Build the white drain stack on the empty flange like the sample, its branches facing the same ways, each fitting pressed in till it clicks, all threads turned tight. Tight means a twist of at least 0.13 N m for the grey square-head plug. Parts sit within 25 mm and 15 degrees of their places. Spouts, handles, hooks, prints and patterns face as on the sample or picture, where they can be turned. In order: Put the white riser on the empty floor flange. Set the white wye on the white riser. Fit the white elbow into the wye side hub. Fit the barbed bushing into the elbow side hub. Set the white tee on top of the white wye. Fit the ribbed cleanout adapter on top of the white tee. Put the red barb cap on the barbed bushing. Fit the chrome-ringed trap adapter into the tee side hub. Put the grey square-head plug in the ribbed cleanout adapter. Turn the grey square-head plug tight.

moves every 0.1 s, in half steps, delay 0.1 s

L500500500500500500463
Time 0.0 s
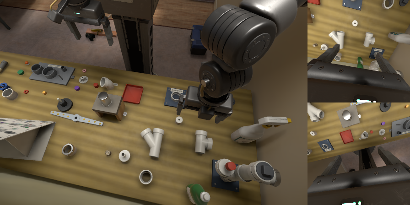C563 R448598358500600500403500523110e389511353 L534617295500600500597500477110e578530334

L495504497499502502500
L489508489498504501500
L474520474495510505500
L457532458492516506500
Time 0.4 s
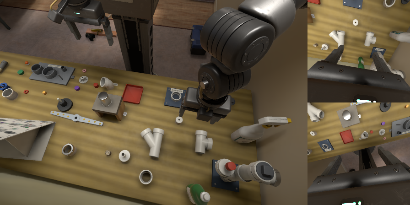C563 R449598358500600500403500523110e389511353 L533618294499600499597501475080e577530333

L443548443490520508500
L431556432487522509500
L428562429485524510500e447536457
L426564427485524510500e443538458
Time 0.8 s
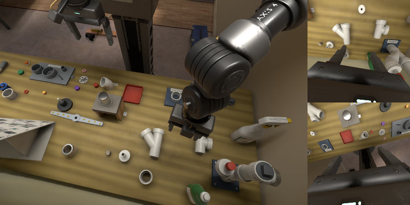C563 R449598358500600500403500523110e389511353 L523626284494600494593503463073e570535326

L428566429485524509500e440542459
L428568429483524508500e440550461
L428572429483524508500e441554466
L432574430483524508500
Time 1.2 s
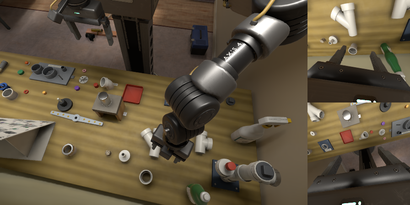C563 R449598358500600500403500523110e389510353 L507641268486598485584504447073e558544318

L438574438483522508500
L448570447484520506500
L464556464486516505500
L477540477489512503500
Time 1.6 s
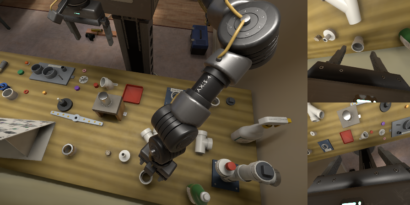C563 R448598358500600500403500523110e389511353 L496654258479596479577502436073e547556313

L489522487
L495510495496502501500e504522501
Le508514502
hold
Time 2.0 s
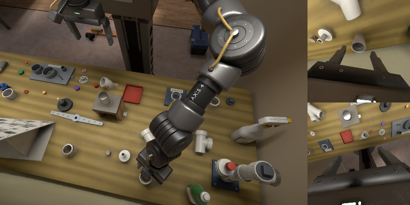C563 R448598358500600500403500523110e389511353 L493660255477594475573500432073e544561312

hold
L500500500
hold
L500502500
L499512498
L495524497500502500500
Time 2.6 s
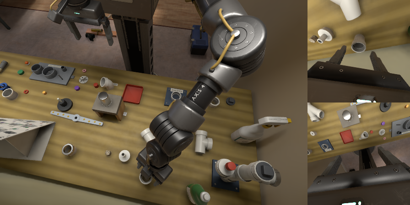C563 R448598358500600500403500523110e389511353 L493660255477594475573500432073e545562312

L489542493
L487552488
L489546489
L492532492499500502500
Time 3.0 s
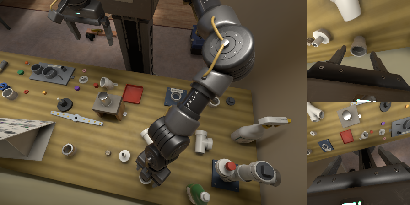C563 R449598358500600500403500523110e389511353 L492667253477594476572500431073e541568312

L495514497
hold
hold
hold
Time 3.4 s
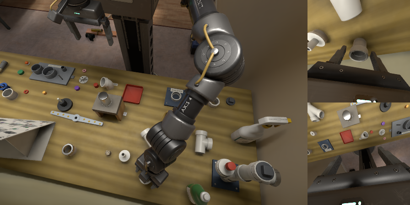C563 R448598358500600500403500523110e389511353 L491671252476594475572501431073e538572312

L500500500500500500465
hold
hold
hold
hold
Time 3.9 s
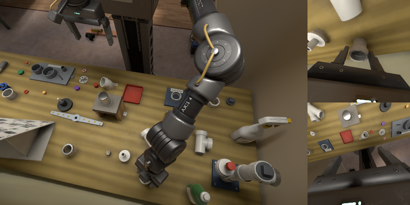C563 R449598358500600500403500523110e389511353 L491671252476594475572501431051e539572312

hold
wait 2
L500488500
L500474500
L504448507501504498500e515456498
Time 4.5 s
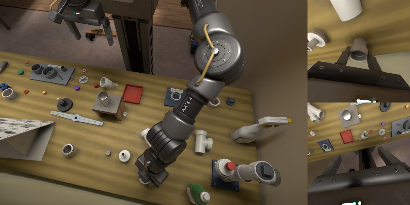C563 R449598358500600500403500523110e389511353 L491671252476594475572501431049e539571312

L507430520501512498500e531440502
L517420546501524496500e552428508
L528428574503534495500e566428517
L537438595503540495500
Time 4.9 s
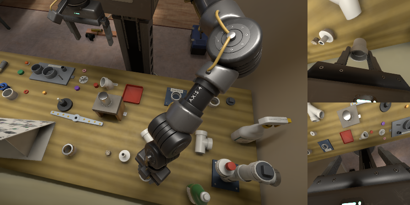C563 R448598358500600500403500523110e389511353 L492659256475594477567499426049e545561312

L540452606505540495500e584456533
L542462608505540497500e585478537
L543470611503540497500e580484540
L544478613502540499500e576482543
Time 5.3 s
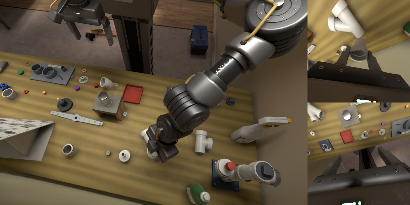C563 R449598358500600500403500523110e389510353 L499648275474595486545499411049e561551318

L544484615502540499500
L541488617504540499500e576500549
L543492617504538499500e572514550
L546498616502538501500e572516556
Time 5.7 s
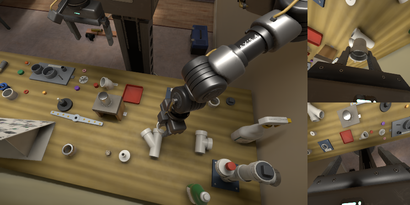C563 R449598358500600500403500523110e389511353 L508645297472596494520499402049e576549327

L546504616501540502500e568512557
L543514617503540503500e562518556
L540514614503540503500e559530557
L541528610501540504500
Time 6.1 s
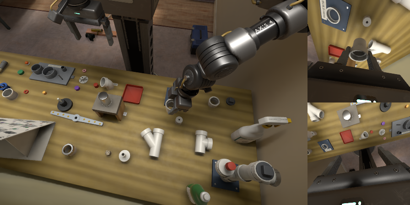C563 R449598358500600500403500523110e389510353 L517645320470595502494500400049e589552338

L540538606501540504500
L537550588501538504500
L527556569503534505500
L514550541501524504500
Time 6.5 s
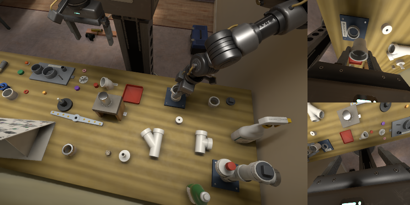C563 R449598358500600500403500523110e389511353 L524651338469595510470500405048e598559349

R498500499 L506536518501516504500e501524504
L501518504499508502500e503518505
L500508500e501510502
hold
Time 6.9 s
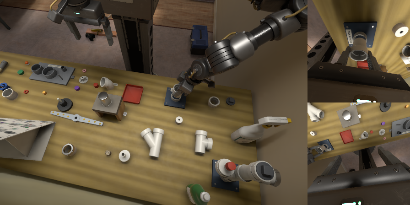C563 R448598358500600500403500523110e389511353 L526660345469594516455500411048e599564350

hold
hold
L498502499
L498504501501500498500
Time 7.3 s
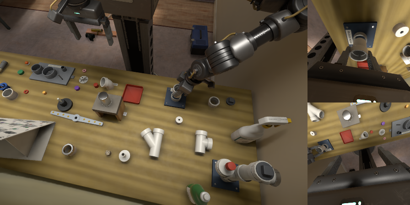C563 R448598358500600500403500523110e389510353 L526660345469594515455500411048e599565351

L498506501
L496508501499500498500
L498512501
L498516501
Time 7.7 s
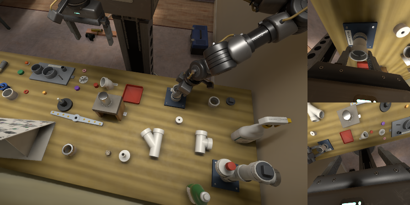C563 R448598358500600500403500523110e389510353 L526662345470594515455500411048e598565349

L500518500
L500518500
L500512500
hold
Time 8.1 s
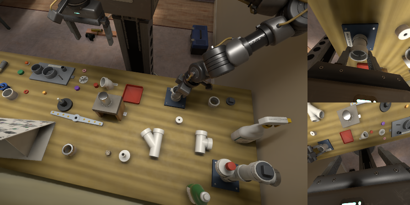C563 R448598358500600500403500523110e389510353 L526665346470594515455500411048e598567348

hold
hold
L500508500
L500516500
L500522500
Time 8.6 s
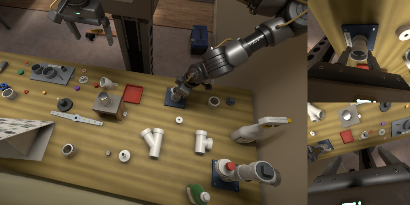C563 R448598358500600500403500523110e389510353 L526666346470594515455500411048e597567348

L498522501
L498524501
L498528501
hold
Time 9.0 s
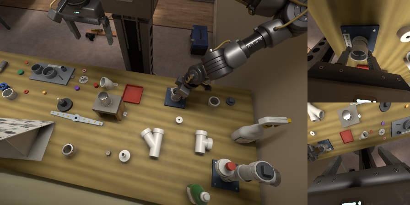C563 R448598359500600500403500523110e389510353 L526667346470594515455500411048e597568347

hold
L498522501
L500514500
L500508500
L500504500
